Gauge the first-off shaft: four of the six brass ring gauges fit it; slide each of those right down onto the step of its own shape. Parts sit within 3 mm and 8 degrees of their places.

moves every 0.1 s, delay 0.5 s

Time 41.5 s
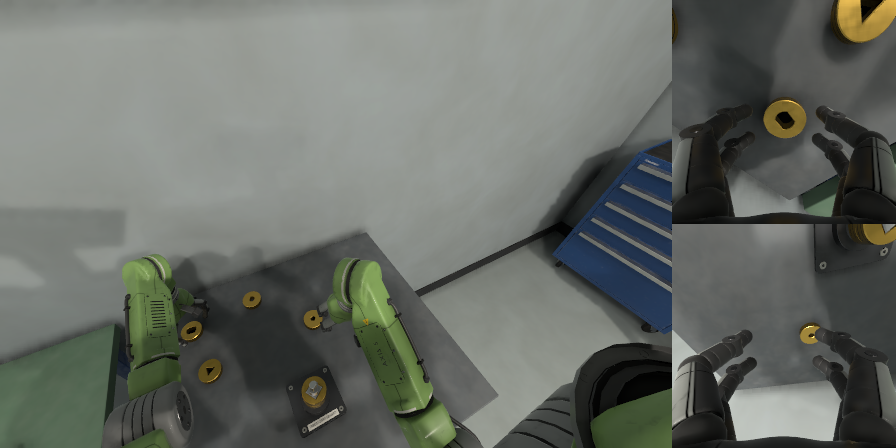C543 R510658346490595531402497479069t518457646i518543646m482543647r482458646e545630262 L395684343500600500468500405070t518543647i518457646m482457646r482543646e431624275

R503506504
R500502500
hold
hold
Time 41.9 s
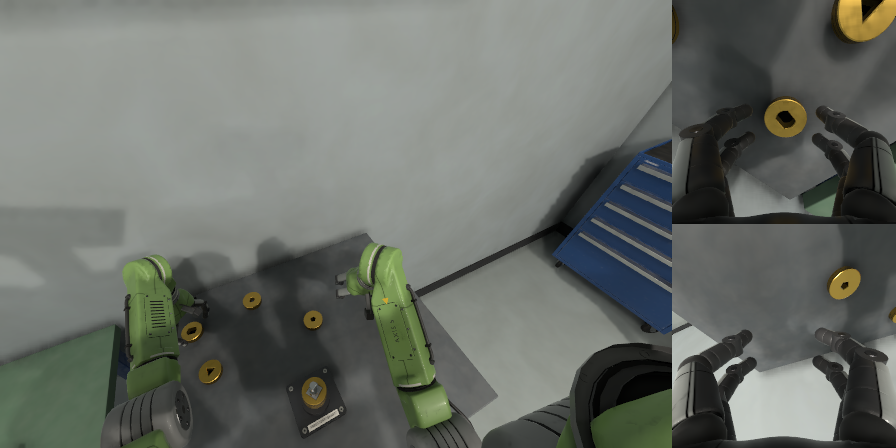C543 R518659363488590543401489494069t518457646i518543646m482543647r482458646e544633267 L395685343500600500468500405070t518543647i518457646m482457646r482543646e431625274

hold
hold
hold
hold
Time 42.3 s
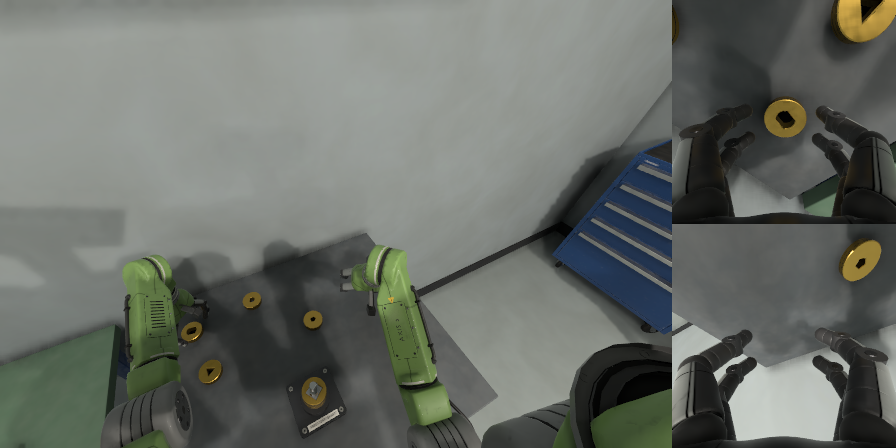C543 R519660365488588545401488496069t518457646i518543646m482543647r482458646e545634267 L395684343500600500468500405070t518543647i518457646m482457646r482543646e431625274

hold
L499506498t500494500i500506500m500506500r500494500
L498513498t500489500i500511500m500511500r500489500
L499515498t500488500i500512500m500512500r500488500
L500511499t500488500i500512500m500512500r500488500
L501507499500500501500t500497499i500505499m500505499r500495499
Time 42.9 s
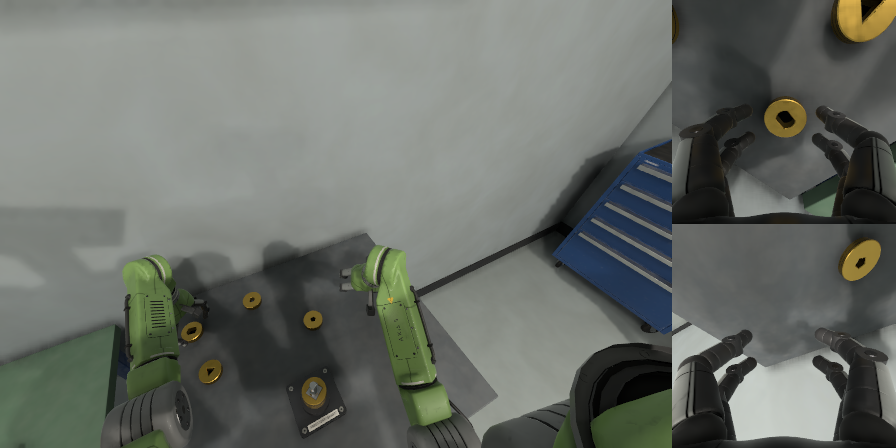C543 R519660364488588545401488496069t518457646i518543646m482543647r482458646e545634267 L395685343500600500468500405070t518543647i518457646m482457646r482543646e431625274

L501503499t500487496i500519495m500520495r500481495
Lt500475490i500535486m500535486r500465486
Lt500467486i500545478m500545478r500455478
hold
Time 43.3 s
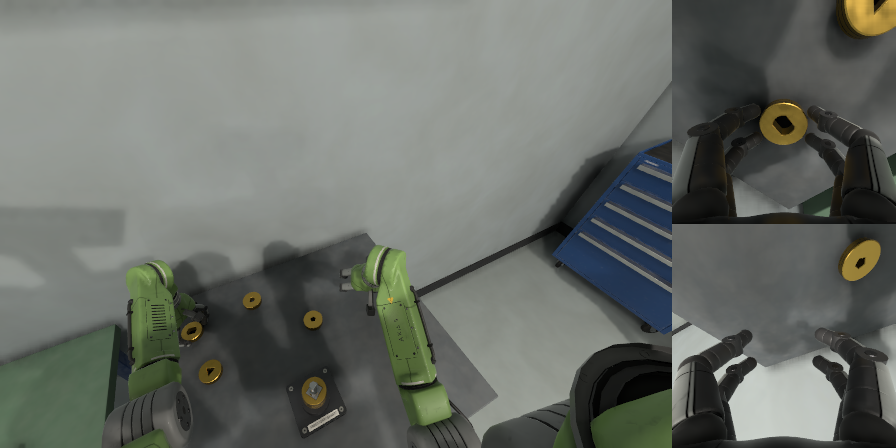C543 R519660364488588545401488496069t518457646i518543646m482543647r482458646e545634267 L395690343500600500468500405045t518530647i518469646m482468646r482531646e430626274

hold
L505489497500502500500
L511479495500505500500
L525474490500513500500
L540475484500521500500
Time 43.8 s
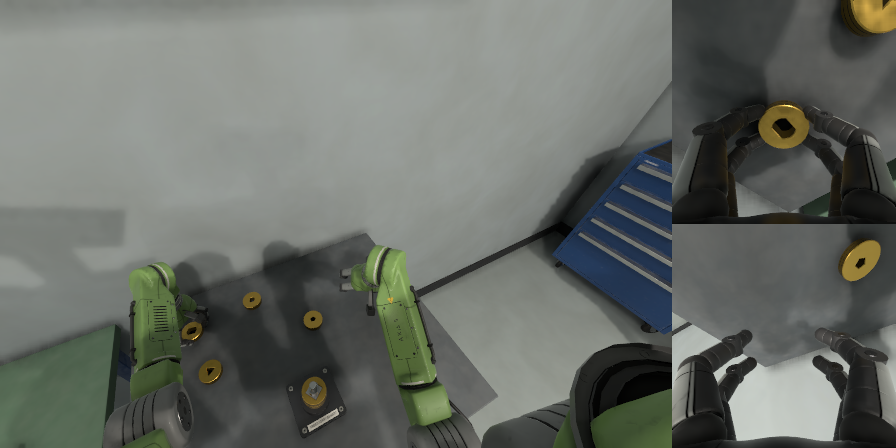C543 R519660365488588545401488496069t518457646i518543646m482543647r482458646e545634267 L395691343499600500468500405039t519527645i518472645m482472645r482528645e430626274

L549477481500526500500
R502499498 L551479480500527500500
L551481480499528500500
L551481480499528500500
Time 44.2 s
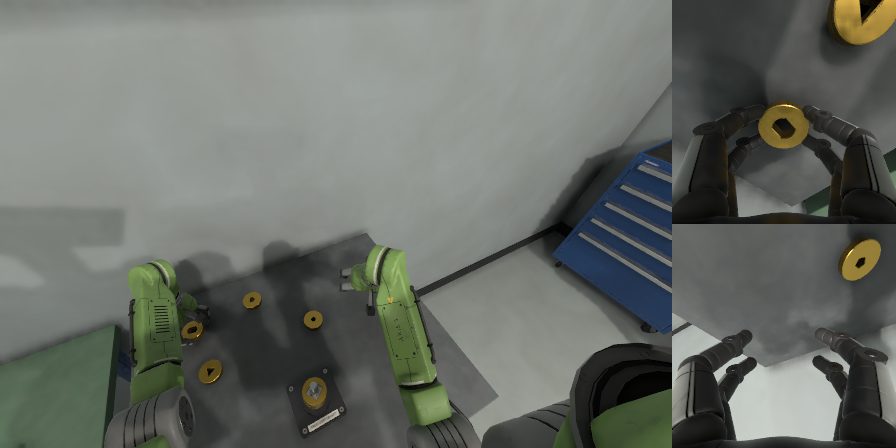C543 R519660364488589545401488496069t518457646i518543646m482543647r482458646e545634266 L400685340500600500459500409039t519527645i518472645m482472646r482528645e434626270

L551481481499528499500
L551481480499528499500
L551481480499527499500
L551481480500528499500
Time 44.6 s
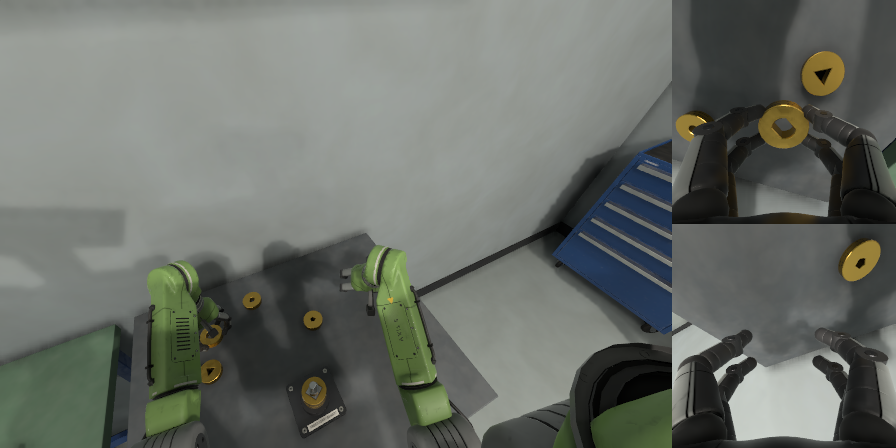C543 R519660365488588545401488496069t518457646i518543646m482543647r482458646e544634267 L424676331499600500423499436039t519527645i518472645m482472645r482528645e443627259

L552481480500528499500
L552481479499528499500
L550482480499528500500
L549483480500527499500
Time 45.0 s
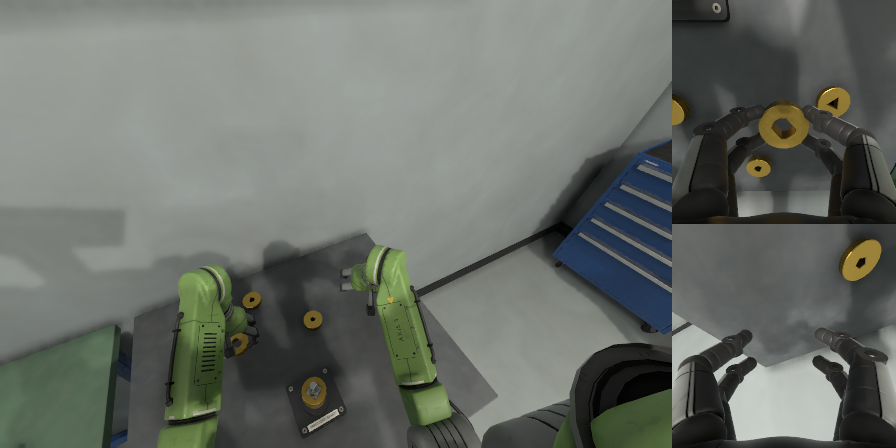C543 R519660365488588545401488496069t518457646i518543646m482543647r482458646e544634267 L443669324499600500406499467039t519527645i518472645m482472645r482528645e450624249

L546486479500525499500
L540489477500523499500
L534494475500521499500e500500493
L528497476500518499500
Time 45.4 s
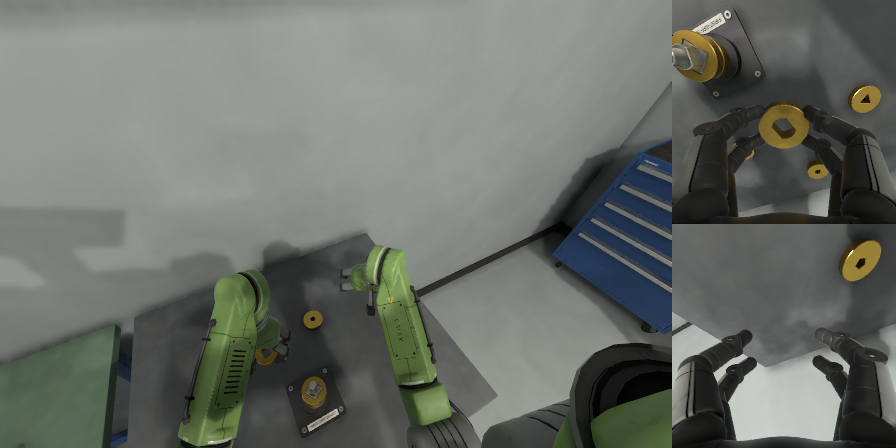C543 R519660365488588545401488496069t518457646i518543646m482543647r482458646e544634267 L465662316499600500400499508039t519527645i518472645m482472645r482528645e452620243

L520500481499513499500
L512501488499509499500
L506503494
L502504498
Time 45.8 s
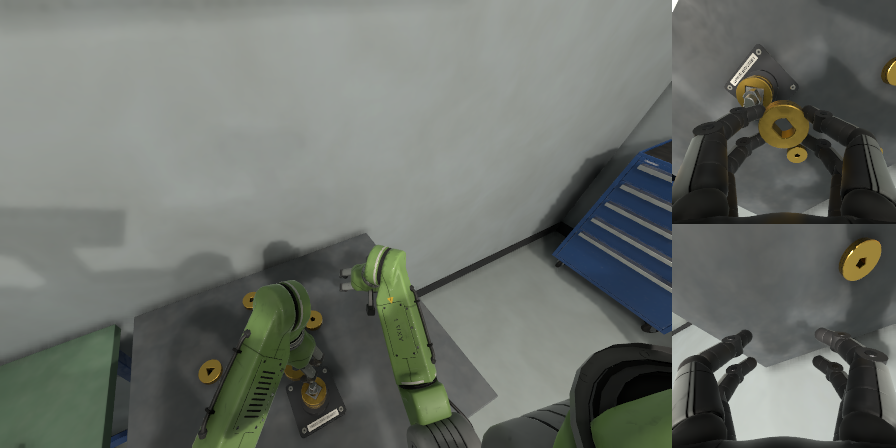C543 R519660365488588545401488496069t518457646i518543646m482543647r482458646e544633267 L484657305499600501410499545039t519527645i518472645m482472645r482528645e453618239

hold
hold
L500499498
hold
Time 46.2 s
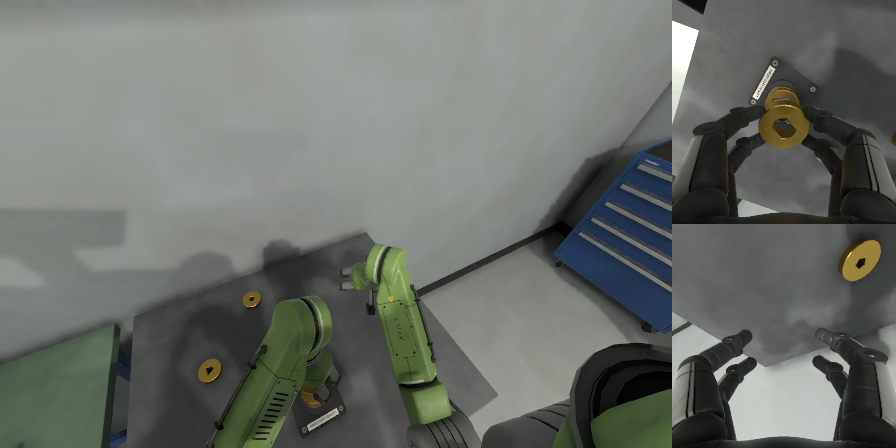C543 R519659365488588545401488496069t518457646i518543646m482543647r482458646e544634268 L488659301500600500416500554039t519527645i518472645m482472645r482528645e452618237

hold
L500501498501501500500
L500505498
L500510498t499470487i501543478m501544478r501457478
L500513498i501543478m501544478r501457478
L500513499i501543478m501544478r501457478
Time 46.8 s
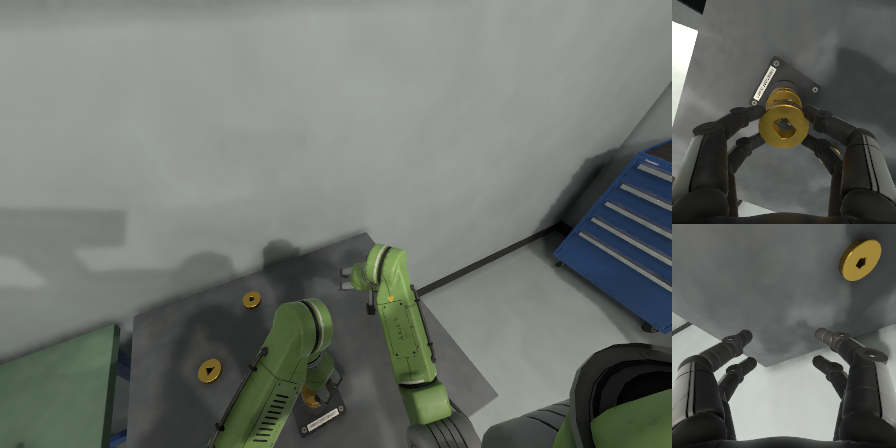C543 R519659365488588545401488496069t518457646i518543646m482543647r482458646e544634268 L489659301500600500416500554039t519527645i518472645m482472645r482528645e452619237

L500510499i501543478m501543478r501457478
L500508499i501543478m501543478r501457478
L500509498i501543478m501543478r501457478
L500508498i502543478m502543478r502457478
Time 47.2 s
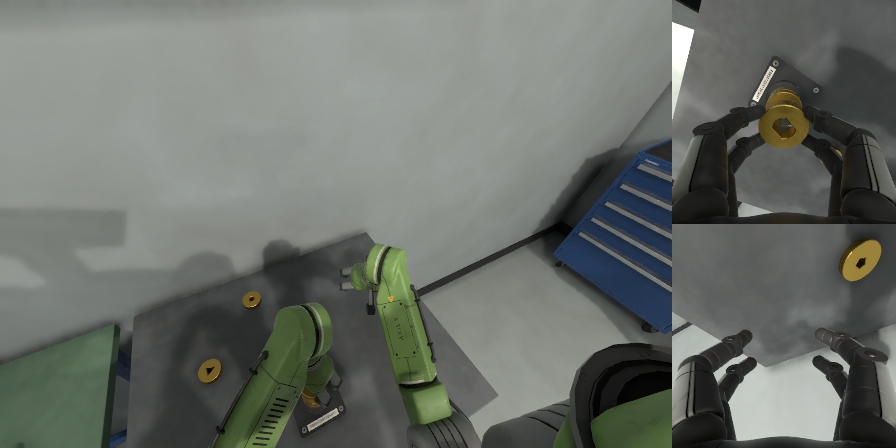C543 R519659365488588545401488496069t518457646i518543646m482543647r482458646e544634268 L489663300500600501416500555039t519527645i518472645m482472645r482528645e452622236

L501506498i502543478m502543478r502457478
Li502543478m502543478r502457478
L500500498i502543478m502543478r502457478
Li502543479m502543478r502457478
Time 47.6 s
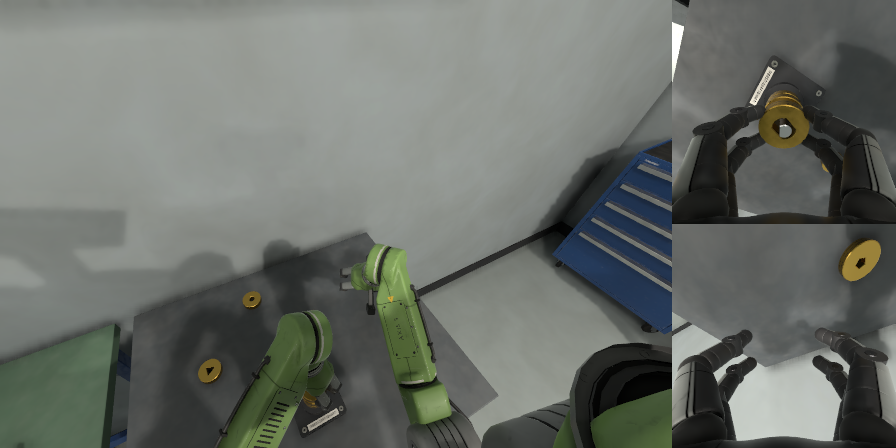C543 R519659365488588545401488496069t518457646i518543646m482543647r482458646e544634268 L489668301500600501416500555039t519527645i518472645m482472645r482528645e451625235

Li502543479m502543478r502457478
L500501498t499477492i501534486m501534486r501466486
Lt500492498i501512497m501513497r501487497
L500500498t500501500i500500501m500500501r500500501
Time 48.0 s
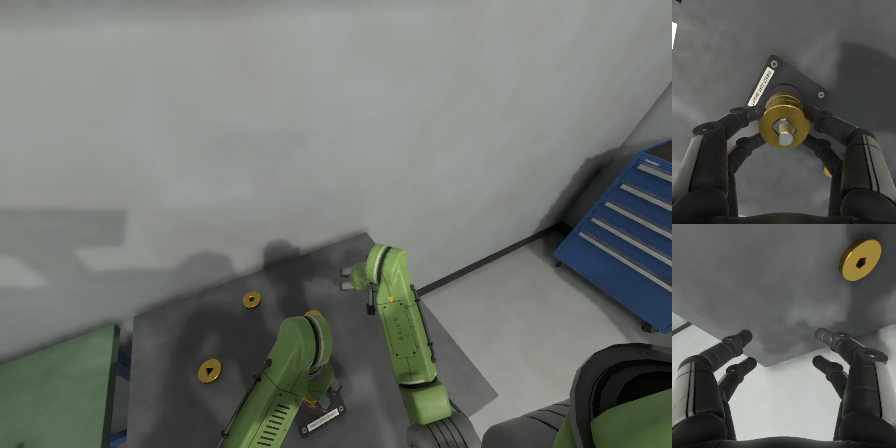C543 R519659365488588545401488496069t518457646i518543646m482543647r482458646e544634267 L489670301500600501416500555039t519527645i518472645m482472645r482528645e451626235

Lt500501500i500499500m500499500r500501500
L500499499t500501500i500499500m500499500r500501500
L500488499t500501500i500498500m500498500r500501500
L498476502500502500500t500505500i500494500m500495500r500504500
L488474514500508500500t499513500i500487500m500488500r500511500
L476480529501515501500
L468490540503520500500i500493500
L464501544506523500500t500502500
